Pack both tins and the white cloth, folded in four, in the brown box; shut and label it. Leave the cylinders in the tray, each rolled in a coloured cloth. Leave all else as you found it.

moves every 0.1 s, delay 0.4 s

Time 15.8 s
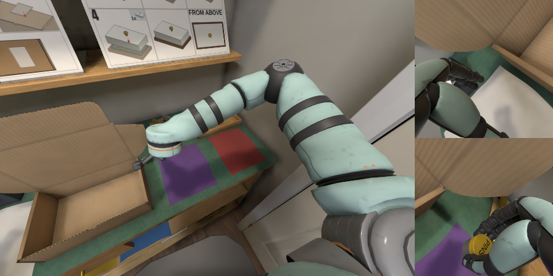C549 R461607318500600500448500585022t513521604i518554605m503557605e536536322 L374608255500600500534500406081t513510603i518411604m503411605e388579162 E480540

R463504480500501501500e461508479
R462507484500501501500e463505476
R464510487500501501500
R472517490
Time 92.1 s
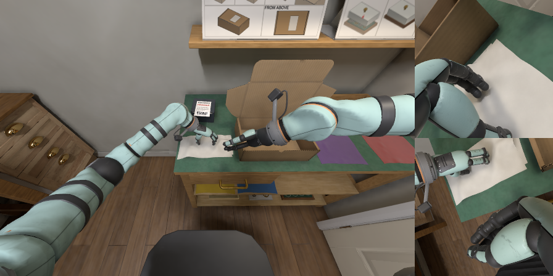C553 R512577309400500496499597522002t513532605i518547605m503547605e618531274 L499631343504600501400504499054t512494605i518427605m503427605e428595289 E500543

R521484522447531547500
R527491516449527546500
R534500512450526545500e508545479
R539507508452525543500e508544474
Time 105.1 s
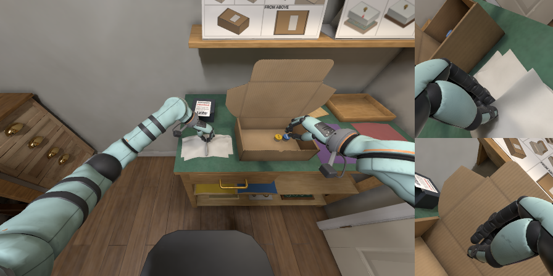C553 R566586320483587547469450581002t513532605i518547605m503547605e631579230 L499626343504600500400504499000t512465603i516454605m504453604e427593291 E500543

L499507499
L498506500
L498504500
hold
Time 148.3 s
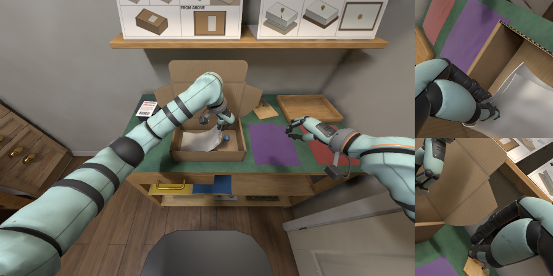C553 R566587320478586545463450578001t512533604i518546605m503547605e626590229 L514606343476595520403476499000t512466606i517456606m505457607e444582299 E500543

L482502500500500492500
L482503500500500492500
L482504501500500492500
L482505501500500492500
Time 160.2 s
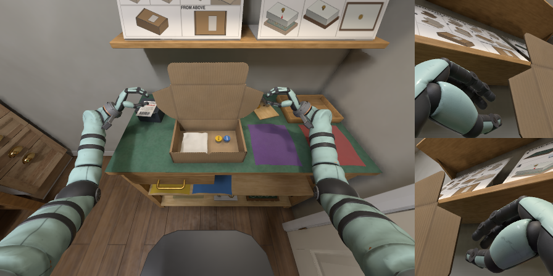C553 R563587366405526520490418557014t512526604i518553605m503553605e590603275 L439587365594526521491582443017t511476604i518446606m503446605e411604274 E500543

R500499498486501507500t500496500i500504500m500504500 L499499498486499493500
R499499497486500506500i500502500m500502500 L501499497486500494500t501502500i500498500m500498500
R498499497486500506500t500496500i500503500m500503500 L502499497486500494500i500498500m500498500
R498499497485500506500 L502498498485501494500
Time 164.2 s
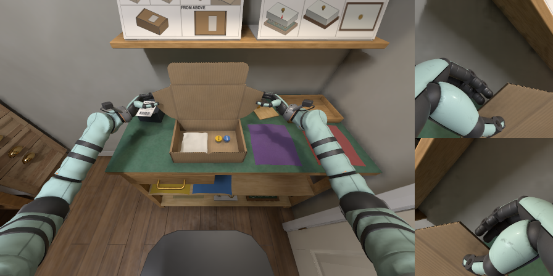C553 R551588365400500506506500600025t513522604i518558605m503561605e602602267 L450588364599500511511500401024t513478604i518443605m503440605e397602264 E500543

Rt500503500i500496500m500496500 Li500504500m500505500
Rt500504500m500495500
R499498499t500504500i500495500m500495500 Lt500497500i500504500m500505500
Rt500503500i500496500m500495500 Li500504500m500505500
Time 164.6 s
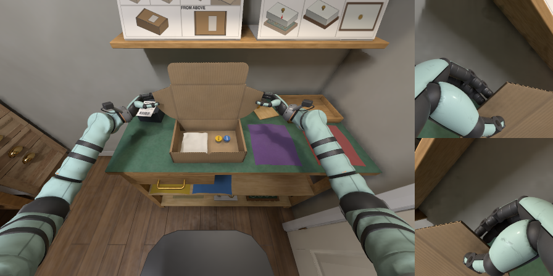C553 R551588365400500506506500600025t513521604i518558605m503560605e602602267 L450588364599500511511500401026t513479604i518441605m503441605e397602264 E500543

Rt500503500i500496500m500495500 Lt500498500i500504500m500505500
Rt500503500i500495500m500495500 Lt500498500i500504500m500505500
Rt500503500i500495500m500495500 Lt500497500i500504500m500505500
Rt500503500i500495500m500495500 Li500504500m500505500
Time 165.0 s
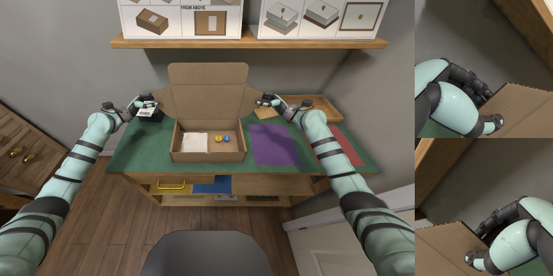C553 R551588365400500506506500600015t513526604i518553605m503554605e602602267 L450588364599500511511500401017t513476604i518447605m503446605e397602264 E500543

Rt500503500i500495500m500495500 Lt499497500i500504500m500505500
Rt500503500i500495500m500495500 Lt499497501i500504500m500505500
Rt500504500i500496500m500495500 Li500505500m500500499
Rt500502500 L500498499t500496500i500505500
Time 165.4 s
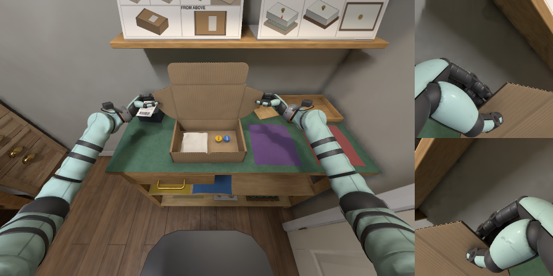C553 R551588365400500506506500600006t513529604i518547605m503548605e602602267 L450588364599500511511500401009t513473604i518451605m503452605e397602264 E500543

Rt500506498i499495498m501498499 Lt500494500m500498500
Rt501514494i499491495m501496497 Lt500494500i500502500
Rt502520491i499487494m501494496 Lt501496499i499504499
Rt502519492 Lt501490495i499509496m500503498
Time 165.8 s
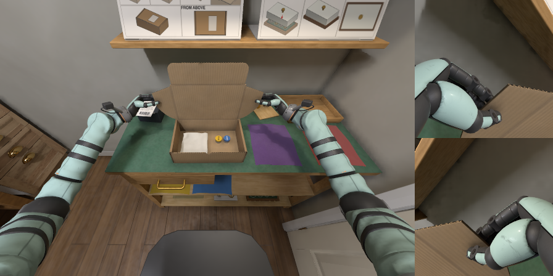C553 R551588365400500506506500600001t513531605i518544606m503544606e602602267 L450588364599500511511500401003t512470605i518456606m503454605e397602264 E500543

Lt502483492i498515493m500506497
R501498499t501519492m500494497 Lt502481491i498515493
Lm501505498
hold
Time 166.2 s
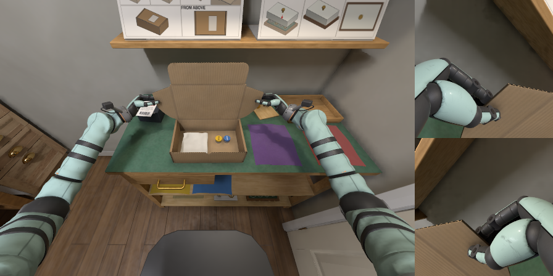C553 R551588365400500506506500600000t514532604i522542605m504543605e602602267 L450588364599500511511500401000t513468605i518457606m503454605e397602264 E500543

hold
Lm500504498e499498502
Rt502520492i494488494 Le494493502
Le492491502
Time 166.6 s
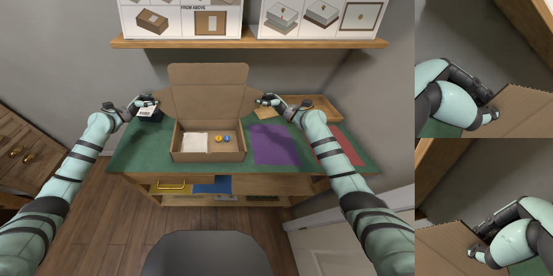C553 R551588365400500506506500600000t514532604i522541605m504543605e602602267 L451588364599500511511500401000t513467604i520458605m504456604e397602264 E500543

R500498498500502500500 L499498498501498500500
R500499496500506500500 L500498497501495500500
R501499495500509500500 L500498496500492500500
R500499494500511500500 L500498495500490500500e487490493
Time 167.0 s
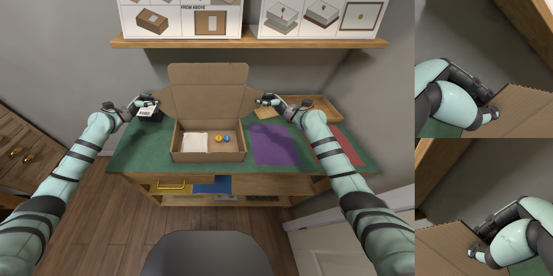C553 R551587365400500506506500600000t513532604i518542605m504544605e602601267 L451588364599500511511500401000t513467604i520458605m504456604e394599264 E500543

R500499494500513500500e516494488 L501498496500489500500
R500499494500513500500e521486491 L502498496500489500500
R500500494500512500500e518486494 L503498495501490500500i496515493m500505498
R497498493501510500500e496510491 L502497495501490500500
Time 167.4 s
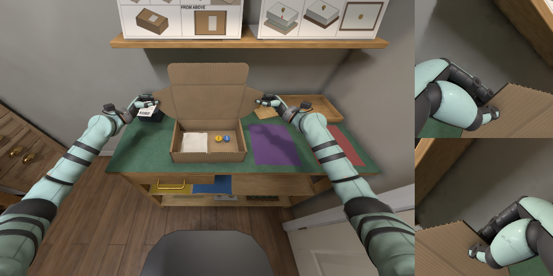C553 R550588365402500519519500598000t513533604i516542605m504544605e605602263 L450588363597500523523500403000t513467604i520458606m504455604e390597261 E500543

R496498492501510500500e469537487 L501498495500489500500
R498498493500512500500 L501498494500488500500
R498499493500513500500 L502499492500488500500t503483493
R498499492500514500500 L503499492500488500500
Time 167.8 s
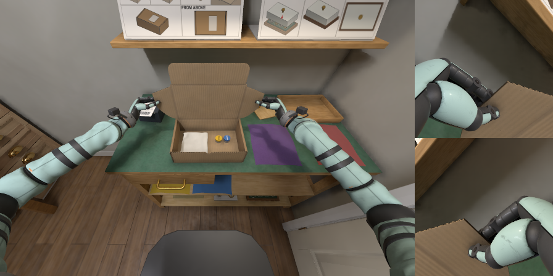C553 R550587363407500536536500593000t512533604i516543605m504544605e611600258 L451587362592500538538501408000t513466604i519457606m504455605e380578264 E500543

R497499492500514500500 L504498492500487500500
R496499491500513501500 L506498491500487500500
R495499490500513500500e454517490 L507498491500488500500
R495500490500513500500t504517493m500492496e459512490 L508498490500488500500e508507509
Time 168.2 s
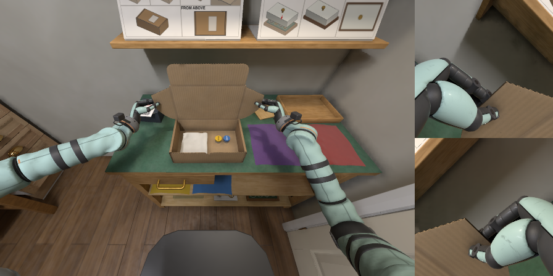C553 R550587360415500553553499585000t512533604i516543605m504544606e591617252 L451588360584499554554500416000t512467604i518457606m504455605e378571266 E500543

R493499490500512500500e464508490 L509498490500489500500
R492499490499511500500e468506491 L510498490500490500500
R491500490499509500500e469504492 L512498490500491500500
R490500491500508500500e469503492 L513498491500492500500
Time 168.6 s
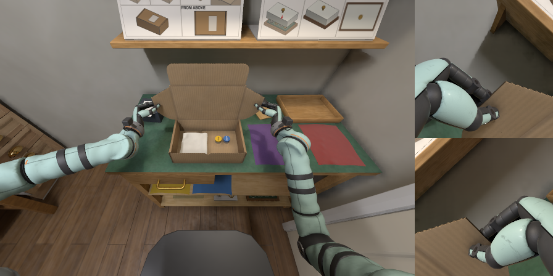C553 R549587357427500568568499573000t512534604i516543605m503544606e573625246 L452588356572500569569500428000t513467604i518457606m504455605e380573268 E500543

R490499492500508500500e471501492 L513497492501492500500
R489499493500507501500e473500493 L513497493501493500500
R489499494500506501500e475499494 L513498494500494500500
R490500494499505500500e479498495 L512498494500495500500
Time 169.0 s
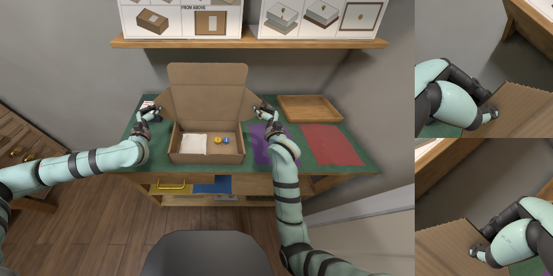C553 R546587353438500578578499562000t513534604i516543605m502544605e560627242 L455588352561500579579500439000t513466604i518456606m504455605e384578271 E500543

R491500496499504500500e485498497 L511498495500497500500
R493499497499503500500e491499499 L509498497500498500500
L506498499
R498500499
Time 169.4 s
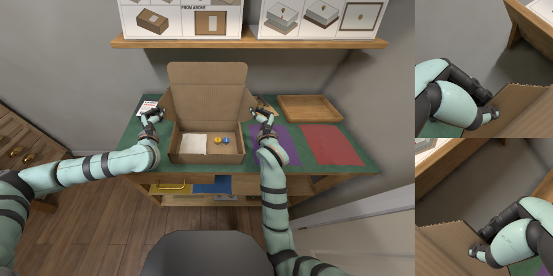C553 R542587351446499584584500554000t513533604i516543605m502544605e550627238 L459588350553500585585500447000t513467604i518457606m504456604e389583274 E500543

Rt503518492
L503498499
hold
Re511501504 L503498500
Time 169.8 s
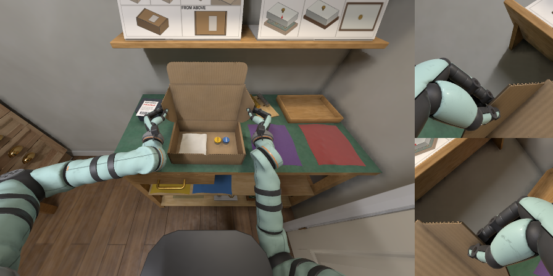C553 R541587350448500585585500552000t513533604i516543605m502544605e548627238 L460588349551500586586500449000t513467604i518457606m504456604e391585275 E500543

Re530502508
Re542501511
Re546498514
R500499500e548494517
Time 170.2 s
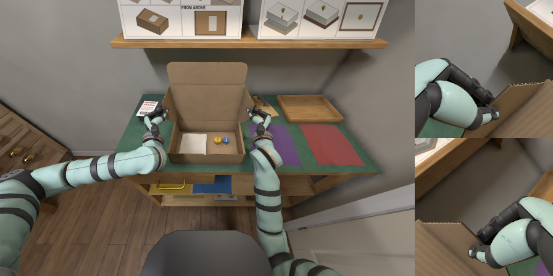C553 R541587350448500585585500552000t513533604i516543605m502543605e550627238 L461588349551500586586500449000t513467604i518457606m504456604e392585275 E500543

R499499500e547490519
R498499499500500500500e530492514 L503498499500499500500
R496499498500502500500e506497506 L505498498500498500500
R493499497500503500500 L506498497501497500500
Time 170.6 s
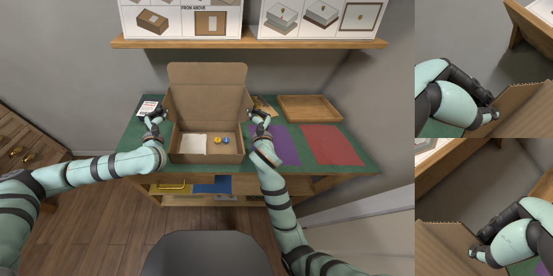C553 R540587350448500586586500552000t513533604i516543605m502543605e569626243 L461588349551500586586500449000t513467604i518457606m504456604e391585275 E500543

R491499495499504500500t502518492i500487494m502494497 L507498496501496500500
R490499495499505500500 L508498495500495500500
R489499496500505500500 L510497496500495500500
R489499497500505500500t500520491i495491496 L511497498501496500500
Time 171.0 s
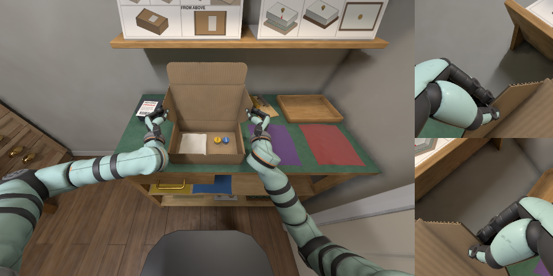C553 R539588349451499587587500549000t513532604i516543605m502543605e575625246 L461588349548500588588500452000t513468604i518457606m504456604e393587276 E500543

R489499498500504500500t499518492i494492496 L512497498501496500500t501483493i498514493m500503498
R489499498500503500500t499509497i498497499m500498499 L513497497500497500500t500492497i499507497m500502499
R489499497t501499500i503498499m500499499 L513498497500499500500t499500500i499500500m500501500
R488499497500500500500t501498500i504499499m500499499 L513498497500500500500t500501500i499500500m500500499
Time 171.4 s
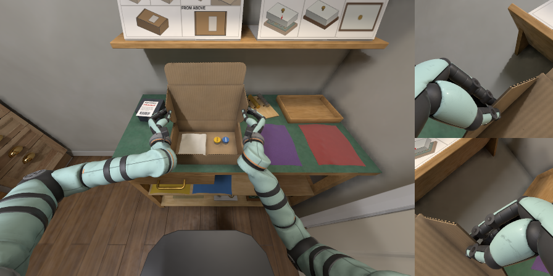C553 R535588348458500591591500542000t515531605i522542605m504543605e566626245 L464588347541500591591500459000t513468604i518457606m504456604e399591278 E500543

R488499497499500500500t501500500m500498499 L513498497500500500500t500498499m500501499
R489499498t500501500m500499500 L512497498t500498499i500502499m500502499
R490499499t499501500i500502500m500502500e495499504 L512497499
R489499500t498496499i498511500m499508500e496499505 L512498500t500502499i500495498m500496499
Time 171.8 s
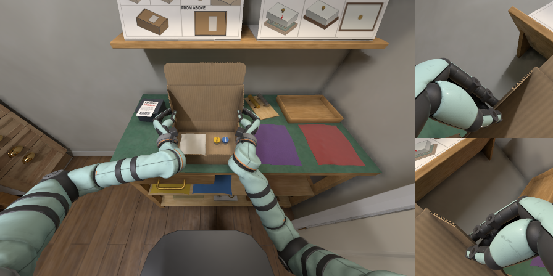C553 R531588347462499592592500538004t515528605i523544605m504545605e560626245 L468588347537500593593500463007t513473605i518453607m503452606e405595279 E500543

R490499501500500500500t498498499i496511500 L512498501t500502499i500491498e509500506
R490499501t498496499i494510499m499508499 L511498501t500505500i500489498m501492500e509499506
R490499501t499499500i494508499m499505499 L510498501t500502500i499494499
R491499501t499494500i496506499m499509499 L509498501t500506500i499495500m500493500
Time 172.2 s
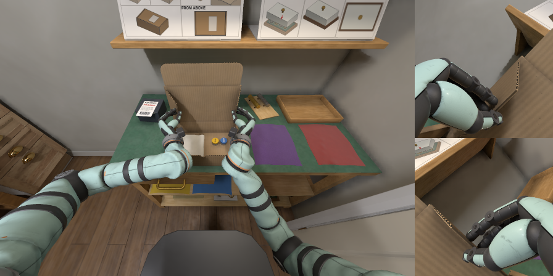C553 R526588347462500592592500538009t515526605i524547605m504548605e557626246 L473588346536500593593500464007t513472605i518453606m503452605e410597281 E500543

R492498502t500497500i498502500m499506499 L508498501t500503500i500499501m500498500
R494498502t500494500i500503501m500508499 L506498502t500506500i500495501m499495500
R495499501t500497500m500505500 L505498501
Rm501500501 L503498500
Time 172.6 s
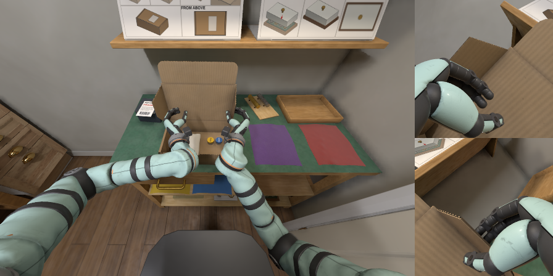C553 R522588348462500593593500538024t513523605i517559604m503559605e554626247 L477588347537500593593500463020t513476604i518444604m504444605e414597283 E500543

R499498499m501496501 Li500499500
Ri500498500
Ri500497500
Rm500498500
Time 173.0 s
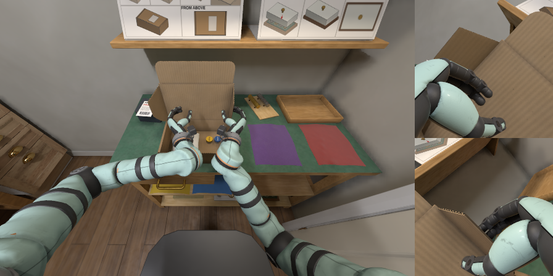C553 R520588348462500593593500538034t513518604i517563606m503566604e552625248 L480588348537500593593500463030t513482604i518439605m503440605e416598283 E500543

Ri501497500m500498500
hold
hold
Ri500499499
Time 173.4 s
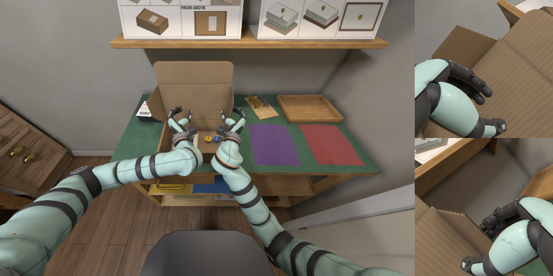C553 R520588348462500593593500538032t513518604i517562606m504562605e552625248 L479588348537500593593500463030t512482604i518439605m503439605e416598283 E500543

hold
hold
hold
R503499493500499500500 L496498490500502500500t500499500
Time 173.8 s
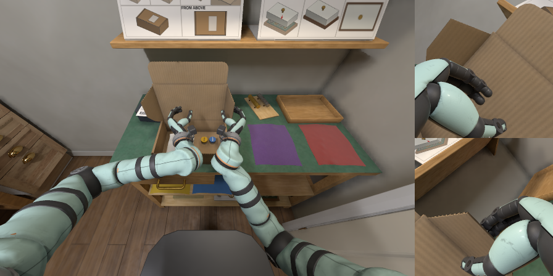C553 R520588348462500593593500538030t513518605i518560605m504561605e552625248 L479588348537500593593500463030t512482604i518439605m503439605e416598283 E500543

R506499486 L491498481500505500500t501494499i500503500m500501500
R508498480500498500500 L486498473501507500500t500498500i500502500
R510498477i500500501e516505484 L482499469501508501500t500496500i500504500m500504500e465492484
R510497480501498498500e519503488 L481500474501509503500t500497500i500505500m500504500
R509496486501497495500i500501500m500501500e518502492 L481500483502509506500t500497500m500504500
R508495491501496493500i500501500 L482501491504509509500t500497500i500504500m500504500
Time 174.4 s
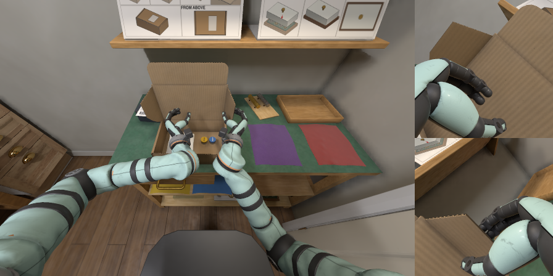C553 R522588344461500592592500539030t513518604i518560605m504561605e555627243 L477587343542500591591500458027t513480604i518440605m503440605e408598279 E500543

R507494495501496492500 L483502497504510511500t500497499m500501500
R507493496501497492500 L482501499504510512500t500500501m500501500
R507493496502497491500t500499500 L482501499505509512500t500501500
R507493495502496491500 L482501499505509512500t500496499i500504499m500502500
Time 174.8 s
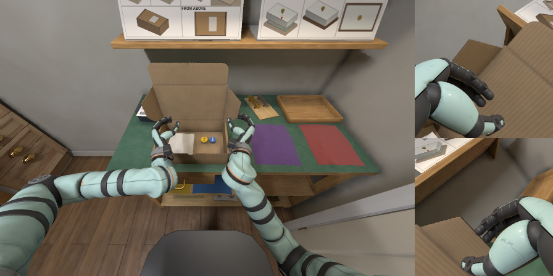C553 R526587337457502590590495543030t513518605i518561605m504561605e563628239 L469588333554501584584507447020t513477604i518445605m503444605e393589273 E500543

R506493495501496492500 L482501499504510512500t500498500i500502500
R506493496501496491500 L483501499504510512500i500501500m501500500
R507493496501496491500e523494506 L483501499504510512500t500494499i500503499m500501500
R507493496502497492500e523493505 L482501499504509512500t500498500i500502500m500504500
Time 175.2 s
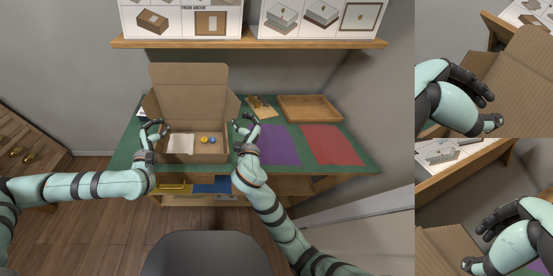C553 R529585336453506588586482548032t513517604i518561606m504562605e572627240 L461590333565506576573525436017t513476604i518447605m503445605e381576267 E500543

R507493496502497491500 L483501499504509512500t500498499m500501500
R506493496501496491500 L484501499505510512500t501493498i500504499m500503499
R505493496501496491500 L484502499505510512500t500498501i500502501m500503501
R503491497500497490500 L486504501505509511500t500499500i500501500m500501500
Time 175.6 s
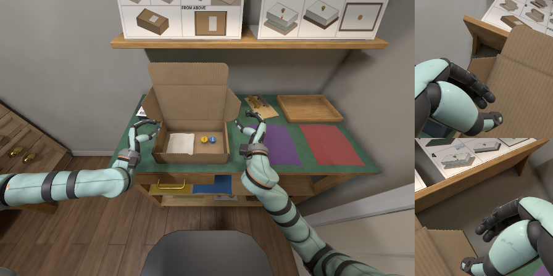C553 R531582334448512585580470553032t513517604i518562606m504562605e581624242 L453591332573515566556541428011t513472604i518450605m504446605e373564260 E500543

R501490499500497489500 L489506503506509511500t499504502i500499501
R499489500499497488500 L491508504508509511500t499501500i500501499m500501499
R498488500499497488500e513488520 L492509504508509510500t500495499i500504499m500503500
R498487499499497488500e512487520 L493510504508509510500t500499500i500501500m500499500
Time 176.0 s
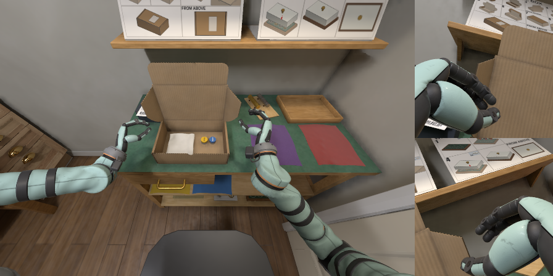C553 R533580333446518582572459556032t513517604i518562606m504562605e589621244 L446593332579524556536555425004t513468603i518453605m503450605e370557255 E500543

R498487499499497487500e509487520 L494509504508510510500t501495498i500503499m500500499
R497487500499497487500e508486520 L493509505508510510500t500501501i500499501m500501500
R497488500499498488500e507486520 L493509505508509510500t500498500i500501500
R498488500499498488500e506485519 L494509504507509510500t499502501i500499501m500500501
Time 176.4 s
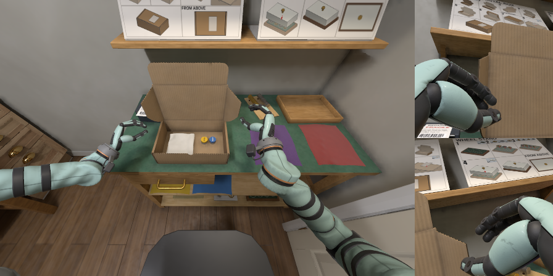C553 R532576333447529580560447560032t513517604i518562606m504562605e595616252 L442597334582531548516568428002t513468604i518454604m503452605e371557255 E500543

R497487500498497488500 L494509504507509510500t500498501i500502501m500504501
R497487500498497487500 L494509504508510510500t500497500i500504500m500504500
R497487500499497487500 L493510504508510510500t500496500m500505500
R497487500499497488500 L494509504508509510500i500504498m500501499
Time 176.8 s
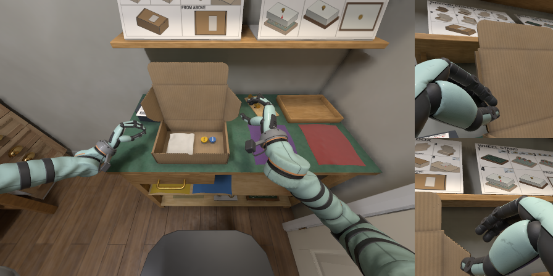C553 R531571333451540577547438563032t513517604i518562606m504562605e598610260 L439603336583539540495577437001t513467604i518454605m503452605e372558258 E500543

R497487500498497488500i500501500m500501500 L494509504507509510500t501492497i499507498m500502499
R494486501497497487500e498480524 L497509505507508509500t501496499i499505499m500501500
R491484503495498487500t500499500e491478530 L500509505506508508500
R487482506494498487500 L503510505505507507500t501497499
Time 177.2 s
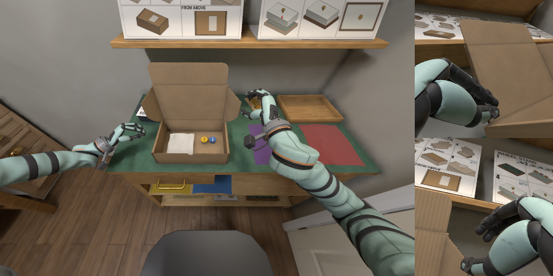C553 R529566333456551574531431566032t513517604i518562606m504562605e599604268 L435608338582547533474582449000t513465605i518457606m503456605e374560263 E500543

R484480507493497487500 L506511505505507507500t501495499i500503499
R484479507492497487500 L506510505505507506500
R484479506492498487500t500499500i500501500m500501500 L506509505505506506500
R483480506492498487500 L507510505504506506500t501496499i500501500m500501500
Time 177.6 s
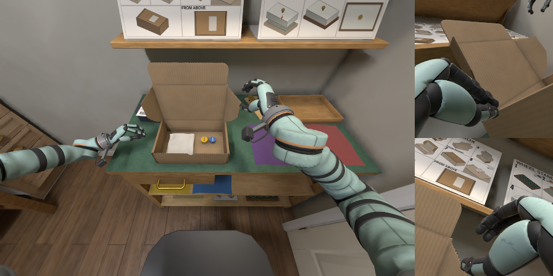C553 R526561335465563569515431571033t513517604i518562606m504563605e595595281 L434613340579554528458582461000t512465605i517458605m503457605e377563268 E500543

R483480506492498487500 L507511504504507506500
R483480508492499488500 L507510504504506505500
R483480510491500489500e473467518 L509508504504505505500
R481482513491503493500e472468515 L511505503503503504500
